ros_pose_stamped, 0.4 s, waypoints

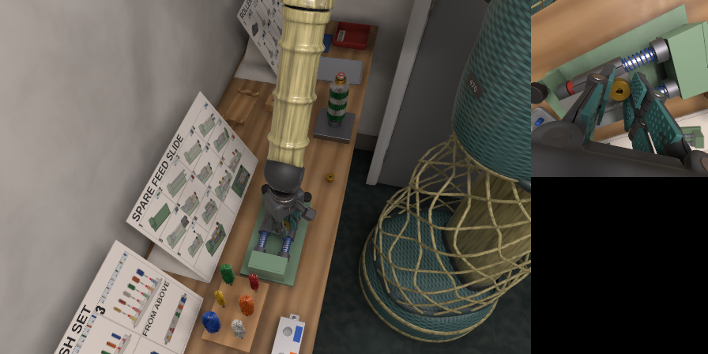R 635 118 100, 0 0 -100, 89 46 0, 22. Base. Camera 694 617 1021, -2 -58 -82, -99 11 -5
pose: {position: {x: 0.6353, y: 0.1181, z: 0.0999}, orientation: {x: 0.520, y: 0.854, z: 0.000, w: 0.000}}
gripper: {position: 0.0220}
base: {forward: 0.0000, left: 0.0000, turn_left: 0.000}

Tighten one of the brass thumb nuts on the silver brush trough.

pose: {position: {x: 0.6356, y: 0.1179, z: 0.1000}, orientation: {x: 0.497, y: 0.868, z: 0.000, w: 0.000}}
gripper: {position: 0.0332}
